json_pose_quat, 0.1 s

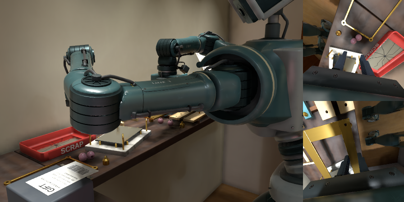R 343 51 941, 0 0 -100, -100 -2 0, 25. L 417 329 932, 3 -11 -99, 96 29 0, 40. Base. Camera -194 821 1191, 60 -76 -23, -79 -62 -2
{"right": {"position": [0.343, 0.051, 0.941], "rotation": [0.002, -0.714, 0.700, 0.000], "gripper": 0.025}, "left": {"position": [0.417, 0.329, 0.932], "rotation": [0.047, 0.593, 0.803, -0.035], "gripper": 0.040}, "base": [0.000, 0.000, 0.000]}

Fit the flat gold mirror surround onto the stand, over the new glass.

{"right": {"rotation": [0.003, -0.714, 0.700, -0.001], "gripper": 0.000}, "left": {"position": [0.416, 0.330, 0.916], "rotation": [0.050, 0.591, 0.804, -0.041]}, "base": [0.000, 0.000, 0.001]}
